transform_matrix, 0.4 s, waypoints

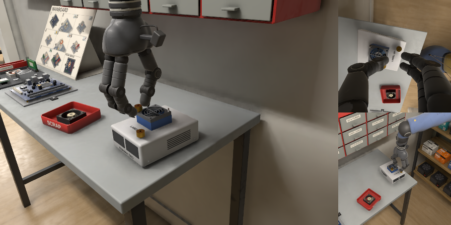R 592 -550 896, 1 0 -100, -95 30 -1, 29, tips 0 -27 177, 15 26 178, -15 25 178. Base. Camera 96 -845 1140, 83 36 -43, 38 -92 -5
matrix: -0.305 -0.952 0.006 0.592 -0.952 0.305 0.000 -0.550 -0.002 -0.006 -1.000 0.896; gripper: 0.029; thumb: 0.000 -0.027 0.177; index: 0.015 0.026 0.178; middle: -0.015 0.025 0.178
base: 0.000 0.000 0.000

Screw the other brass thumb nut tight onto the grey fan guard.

matrix: 0.449 -0.893 0.009 0.583 -0.893 -0.449 0.003 -0.556 0.001 -0.009 -1.000 0.897; thumb: 0.000 -0.026 0.177
